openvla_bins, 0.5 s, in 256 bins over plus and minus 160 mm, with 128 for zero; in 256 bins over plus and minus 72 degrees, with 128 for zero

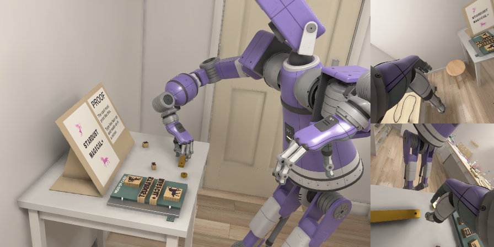R -12 127 1413, -9 91 40, 75 32 -57, 17, tips 16 24 124, 16 68 125, 6 44 73, -10 40 65. L 251 104 765, -8 91 40, 99 1 17, 96, tips 15 12 123, 21 -106 124, 4 -106 125, -13 -107 122. Base. Camera 747, 8 -91 -40

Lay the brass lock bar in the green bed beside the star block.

138 107 202 132 85 109 58 128 128 128 128 129 128 128 127 128 128 128 128 128 128 128 128 128 128 255 128 128 128 128 128 128 128 128 128 128 128 128 128 128 128
